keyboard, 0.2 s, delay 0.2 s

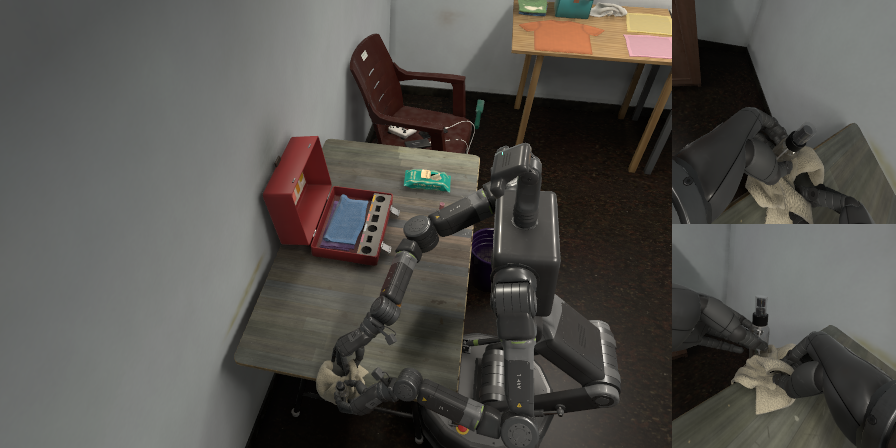R -19 1508 874, -10 94 -32, -95 -19 -26, 0, tips 18 39 124, 23 53 127, 4 46 125, -12 47 121, -27 85 110. L -41 1492 802, -63 41 66, 51 -41 75, 27, tips 8 -26 123, 20 -66 125, 4 -70 126, -13 -67 122, -27 -64 109. Base. Camera 2257, -3 71 71, 100 4 0

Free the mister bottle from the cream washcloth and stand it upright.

R> d1 w2 L> x15
